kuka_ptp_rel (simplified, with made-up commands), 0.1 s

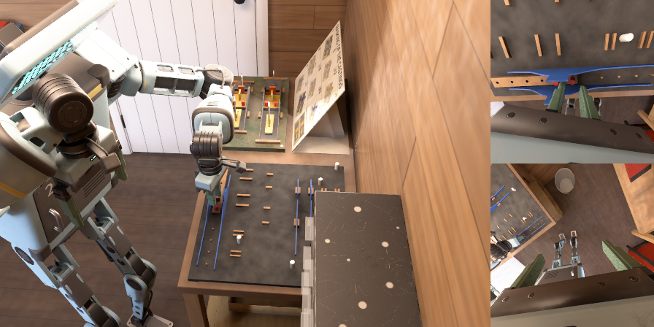R joints 139 33 -84 89 -58 114 -115, 396 -171 491, 0 0 -100, 0 -100 0, 110. L joints 69 49 -68 123 -110 97 74, 367 213 78, 0 0 -100, 10 -99 0, 26. Torso joints 497. Base. Camera 919 -540 1124, -36 61 -70, 88 47 -5

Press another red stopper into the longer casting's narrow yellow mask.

L: PTP_REL {A1 -0.08, A2 0.02, A3 -0.04, A4 -0.01, A5 -0.09, A6 -0.08, A7 -0.02}
